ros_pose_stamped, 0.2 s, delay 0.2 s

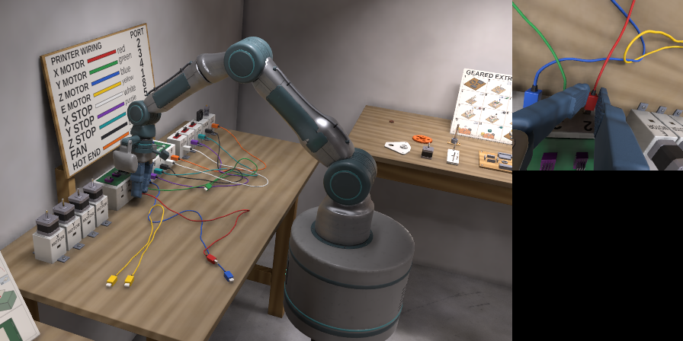R 658 32 883, 0 20 -98, 0 98 20, 15. Base. Camera -115 1342 1701, 26 -86 -43, -94 -33 7
pose: {position: {x: 0.6581, y: 0.0320, z: 0.8826}, orientation: {x: 0.002, y: 0.995, z: 0.100, w: 0.000}}
gripper: {position: 0.0146}
base: {forward: 0.0000, left: 0.0000, turn_left: 0.000}

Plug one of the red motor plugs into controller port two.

pose: {position: {x: 0.6650, y: 0.0312, z: 0.8838}, orientation: {x: 0.002, y: 0.995, z: 0.100, w: 0.005}}
gripper: {position: 0.0074}
base: {forward: -0.0002, left: 0.0000, turn_left: 0.000}
